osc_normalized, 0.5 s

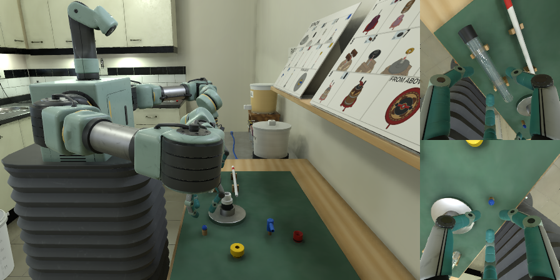R 353 -120 931, 0 0 -100, -100 0 0, 40, tips 0 -28 146, 24 14 146, -24 14 146. L 368 178 947, 0 0 -100, 100 1 0, 66, tips 0 41 147, 36 -21 147, -36 -20 147. Base. Camera 407 -809 1324, -4 96 -27, 100 3 -2

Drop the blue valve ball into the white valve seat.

[0.011, -0.035, -0.034, 0.000, 0.000, 0.000, 0.52, 0.000, 0.026, 0.000, -0.025, -0.011, 0.000, 0.015, -0.016, 0.000, 0.000, 0.000, 0.000, 0.000, 0.000, 0.000, 0.07, 0.000, 0.000, 0.000, 0.000, 0.000, 0.000, 0.000, 0.000, 0.000, 0.000, 0.000, 0.000]
